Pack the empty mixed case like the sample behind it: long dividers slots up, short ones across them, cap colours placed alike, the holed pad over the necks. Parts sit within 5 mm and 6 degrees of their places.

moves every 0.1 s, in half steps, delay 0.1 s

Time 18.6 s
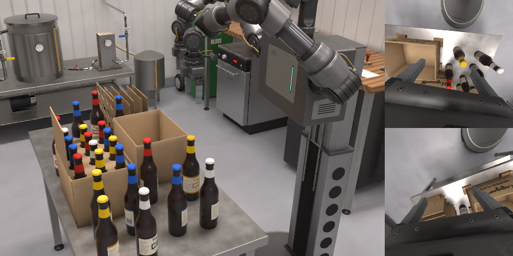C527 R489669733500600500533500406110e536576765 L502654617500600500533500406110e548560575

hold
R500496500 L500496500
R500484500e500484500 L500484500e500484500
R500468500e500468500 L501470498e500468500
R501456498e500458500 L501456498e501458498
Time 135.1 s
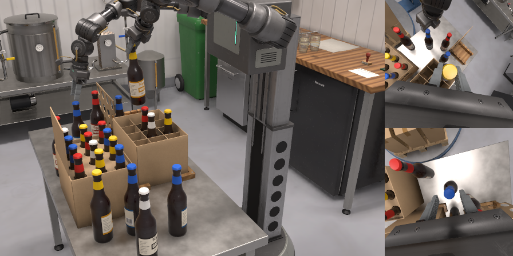C527 R374679677477597488454500589050e428585728 L438628672457581539553488584028e497551593

L503546500e487532498
L504522501e494516498
L506508502e498506499
hold
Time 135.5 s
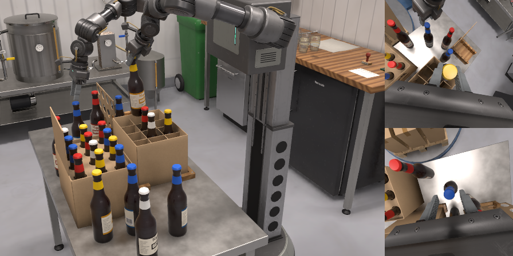C527 R374679677477597488454500589050e428585728 L438638672457581539553488584028e493559593

hold
hold
hold
L503512500501500498500
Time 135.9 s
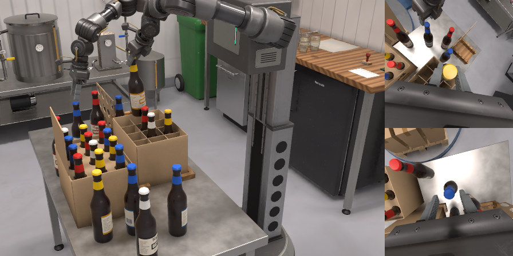C527 R374679677477597488454500589050e428585728 L438638672457581539553488584028e493560593

L503528500502500497500
L501530506
L497520508
L495514504
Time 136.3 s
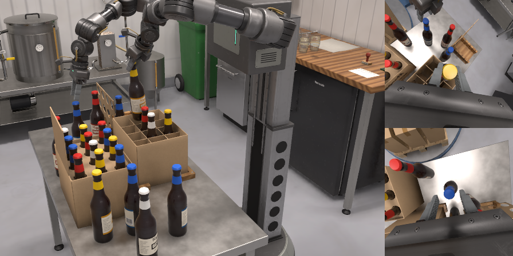C527 R374679677477597488454500589050e428585728 L438644673458582539553487584028e492564593

L496508499
L500508500500500500500
L506508502
L506504502
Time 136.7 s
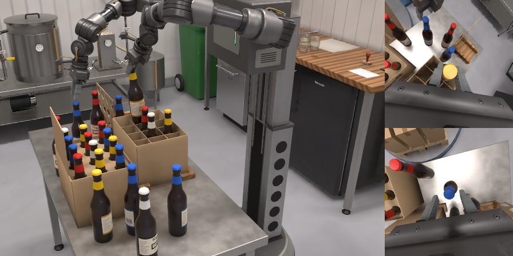C527 R374679677477597488454500589050e428585728 L436648673458582539553488584028e490566594

hold
hold
L510512510496500505500
L516534519491500509500
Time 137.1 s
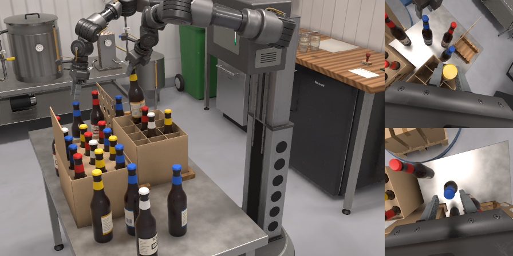C527 R374679677477597488454500589050e428585728 L437649674458582538553488584028e490567595

L518554520491500509500
L513564517494500505500e483536530
L509570509e485546521
L506566502
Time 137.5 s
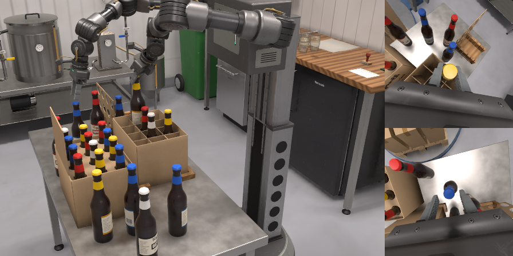C527 R374679677477597488454500589050e428585728 L439662678453582533554497584028e487573601

L506540499
L504508498
hold
hold
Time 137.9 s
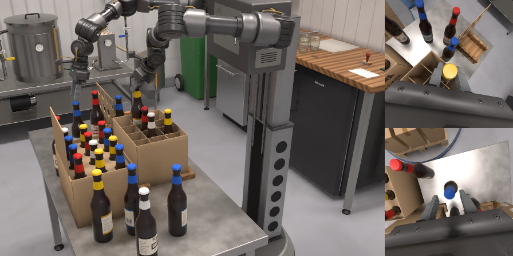C527 R374679677477597488454500589050e428585728 L440669678453581534553496584029e485580602

L502492501
L504482501
L511476505499500504500
L522476511497500510500
